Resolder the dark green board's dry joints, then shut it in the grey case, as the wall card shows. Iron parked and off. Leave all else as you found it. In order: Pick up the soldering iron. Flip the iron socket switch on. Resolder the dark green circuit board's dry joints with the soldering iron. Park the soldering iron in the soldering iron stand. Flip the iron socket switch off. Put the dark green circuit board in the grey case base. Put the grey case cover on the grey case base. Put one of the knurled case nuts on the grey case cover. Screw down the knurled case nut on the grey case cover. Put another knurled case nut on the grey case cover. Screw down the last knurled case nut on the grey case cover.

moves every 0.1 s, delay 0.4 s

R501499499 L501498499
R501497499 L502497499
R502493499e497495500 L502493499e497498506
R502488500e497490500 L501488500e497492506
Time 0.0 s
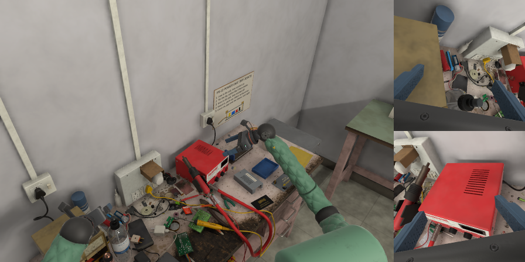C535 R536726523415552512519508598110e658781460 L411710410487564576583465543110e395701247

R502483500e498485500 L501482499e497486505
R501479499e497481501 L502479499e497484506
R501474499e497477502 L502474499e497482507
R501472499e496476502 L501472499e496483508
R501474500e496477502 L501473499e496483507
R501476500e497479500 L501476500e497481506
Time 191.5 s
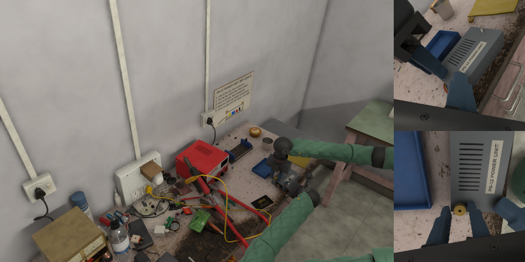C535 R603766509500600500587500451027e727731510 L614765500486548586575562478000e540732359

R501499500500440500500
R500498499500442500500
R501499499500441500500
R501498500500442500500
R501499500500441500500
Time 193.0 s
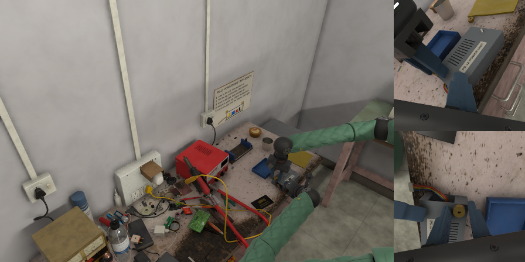C535 R603766509500600501405500532027e727698526 L614765500486548586575562478000e540731359

R500499499500444500500
R501499499500444500500
R501499500500444500500
R501498500500451500500
R501499499500472500500
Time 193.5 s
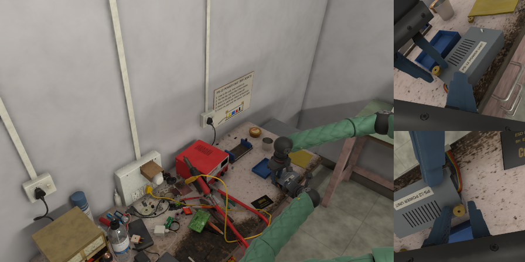C535 R603766509500600500418500443027e727692528 L614765500486548586575562478000e540731359

R501499499500490500500
R500498500
hold
R501498500500500500482
hold
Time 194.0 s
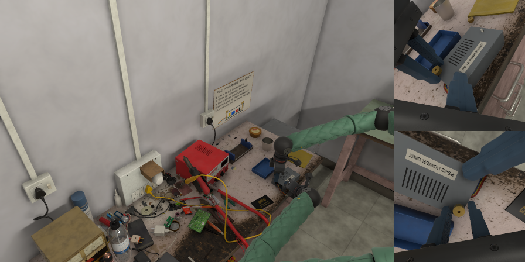C535 R603766509500600500481500402027e726687529 L614765500486548586575562478000e540731359

R501499500
hold
hold
hold
hold
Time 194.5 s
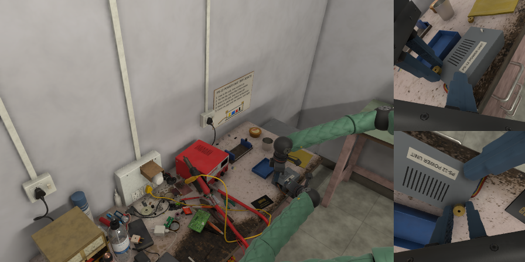C535 R603766509500600500481500402017e726686529 L614765500486548586575562478000e540731359

hold
R501499500500507500500
R501499500500527500500
R501499500500547500500
R501499500500554500500
R501499500500555500500
R500499500500557500500
R500499500500557501500
R500499500500557501500
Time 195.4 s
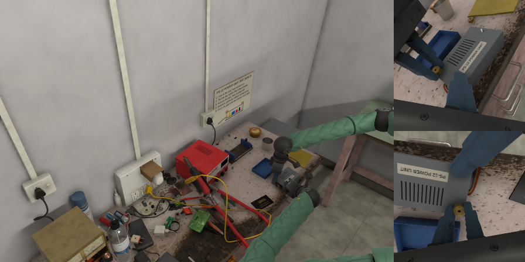C535 R603766509500600500447500415016e726688528 L614765500486548586575562478000e540731359

R500499500500559501500
R500499500500559500500
R500499500500558500500e499521493
R500499500500559501500
R500499500500559501500
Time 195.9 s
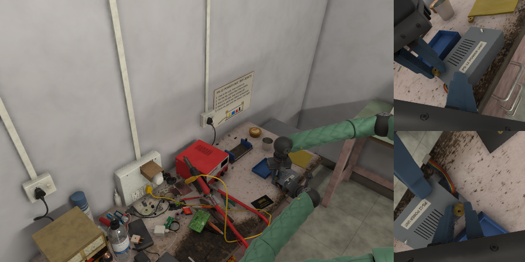C535 R603766509500600500400500500016e727695527 L614765500486548586575562478000e540731359

R500499500500558501500
R500499500500559501500
R500499500500559500500
R500499500500559500500
R500499500500558500500
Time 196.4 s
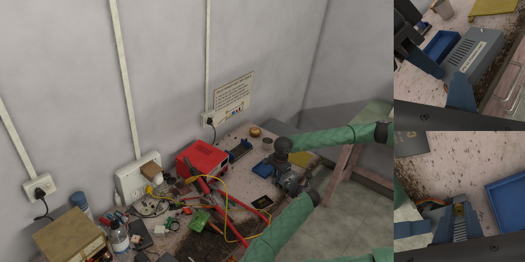C535 R603766509500600500451500587016e728704524 L614765500486548586575562478000e540731359

R500499500500559501500
R500499500500558500500
R500499500500560500500
R500499500500560500500
R500499499500560501500
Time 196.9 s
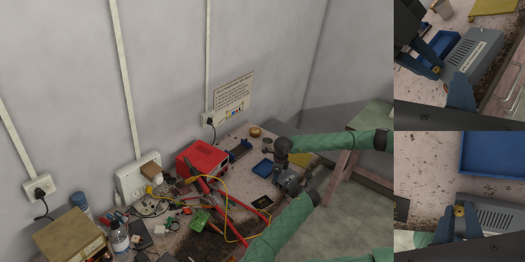C535 R603766509500600500553500585016e729713520 L614765500486548586575562478000e540731359

R500499499500560501500
R500499499500559501500
R500499499500560500500e493528481
R500499499499543500500
R500499499499518501500
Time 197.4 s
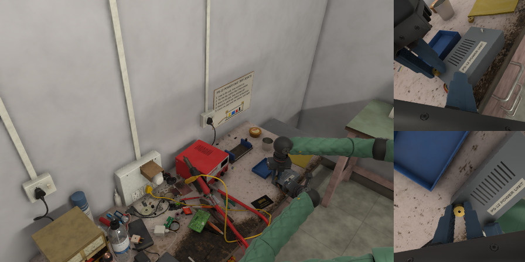C535 R603766509500600500599500485016e728726513 L614765500486548586575562478000e540731359

R500499499500504501500
hold
hold
R500499499500506500500
R500499499500511500500
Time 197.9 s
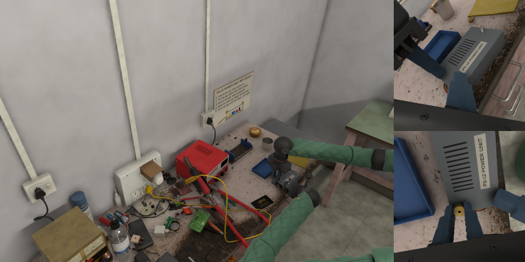C535 R603766509500600500566500424016e727734508 L614765500485548586575562478000e540732359

R500499499500514501500
R500499499500514501500
R500499500500509500500
hold
hold
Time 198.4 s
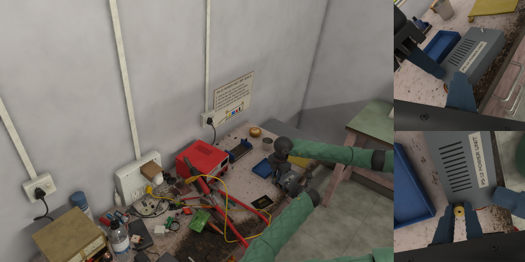C535 R603766509500600500557500418016e727735507 L614765500485548586575562478000e540732359

R500499500500500501517
hold
hold
hold
hold
hold
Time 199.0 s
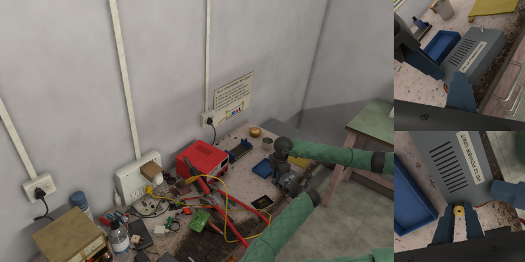C535 R603766509500600500548500412016e727736506 L614765500486548586575562478000e540732359

hold
R501499500500500500500
hold
hold
R501497499
R502493500500498500500
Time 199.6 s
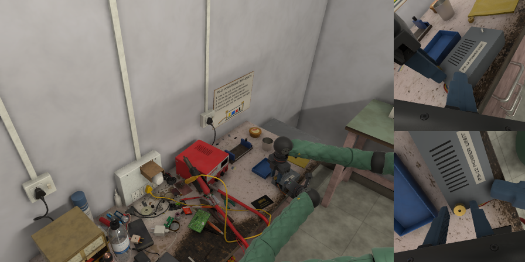C535 R603766509500600500548500412033e727736506 L614765500486548586575562478000e540732359

R502490502500495500500
R504488506500487500500
R506488509499478500500
R509490514499466500500
R511494519500458500500
R512497521500454501500
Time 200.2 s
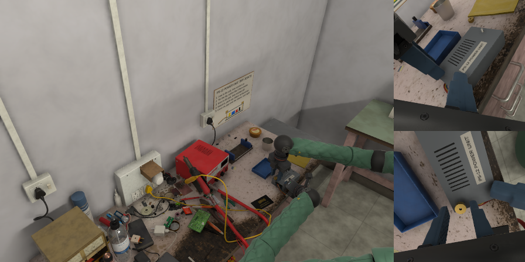C535 R603764510500600500553500415033e727735507 L614765500486548586575562478000e540732359

R513497521500451501500
R513498521500450501500
R513499521500451500500
R512499521500451500500
R512499522500450501500
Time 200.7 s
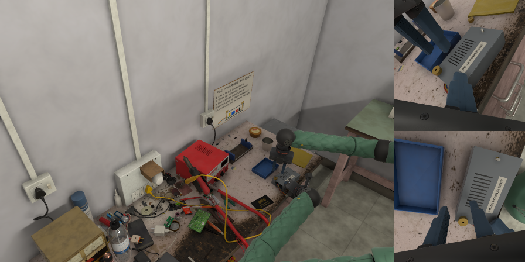C535 R608761518500600499595500468033e732725515 L614765500486548586575562478000e540732359

R512499521500451501500
R512498521500451500500
R512498520500451500500
R512499521500450501500
R512501521500449501500
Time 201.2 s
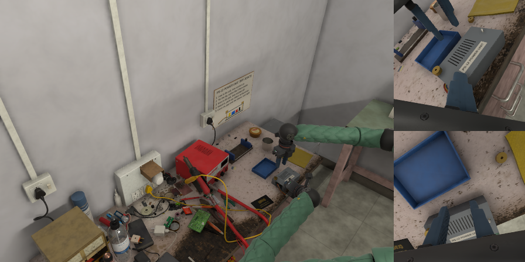C535 R614761530500600499584501555033e739713522 L614765500485548586575562478000e540732359

R512500522501450501500
R512502521501450500500
R511502520500451500500
R510502518500456500500
R509502515500463501500
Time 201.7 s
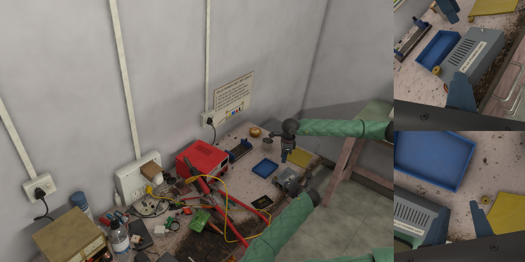C535 R620761541500600499509501600033e745704526 L614765500485548586575562478000e540732359

R507501510500472501500
R504500506500482500500
R502499503500491500500
hold
hold
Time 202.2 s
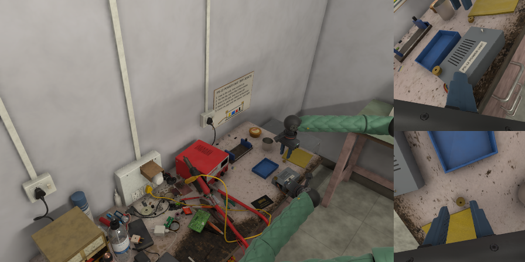C535 R625763551499600499433500574033e750698528 L614765500485548586575562478000e540732359

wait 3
R500499499
hold
R500499499
hold
hold
R501501499
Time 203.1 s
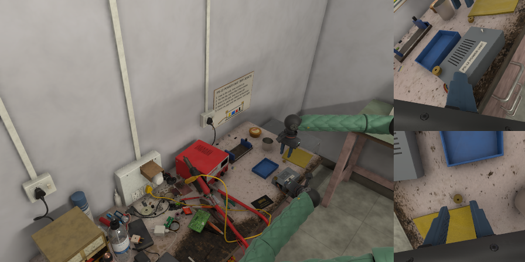C535 R626763552500600499428500569033e750697528 L614765500485548586575562478000e540732359

R501504499
R501509498501500499500
R501513498
R501516498
R501516499500501500500
R500514499
R500511499
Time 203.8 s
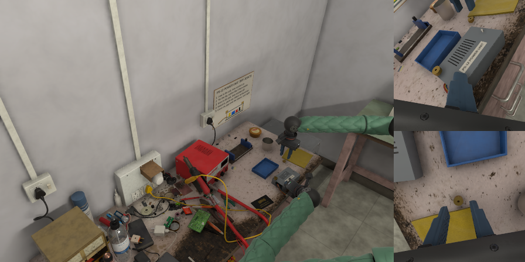C535 R626767552500600500428500569033e750698528 L614765500485548586575562478000e540732359

R500507499
R500504500
hold
hold
hold
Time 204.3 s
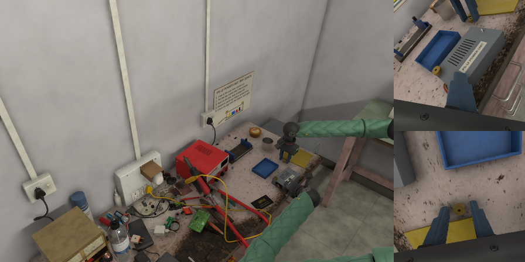C535 R626774551501600500428501570033e749701527 L614765500485548586575562478000e540732359

R501498499500500500478
hold
hold
hold
hold
R500499499500500500494
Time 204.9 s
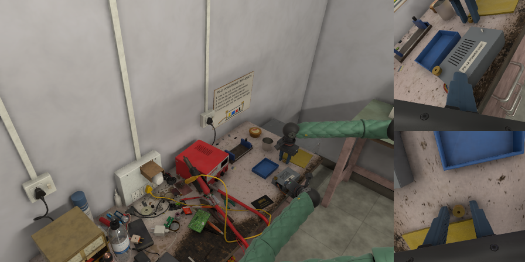C535 R626775552501600500428500570027e749702527 L614765500485548586575562478000e540732359

R500496499
R500491499
R500483499500498501500
R501477497500494501500
R501473494500486500500
R501472490500477500500
R502477486499467500500
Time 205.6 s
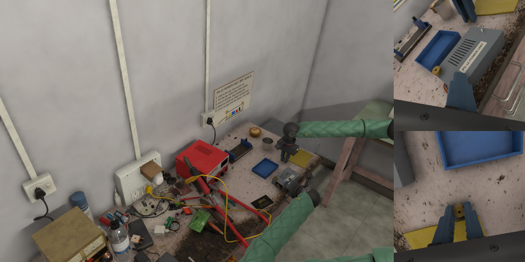C535 R626774551501600500428500570016e749701527 L614765500485548586575562478000e540732359

R503484481499457500500
R503490478500451500500
R502494477500450500500
R502497476500449500500
R503498476500449500500
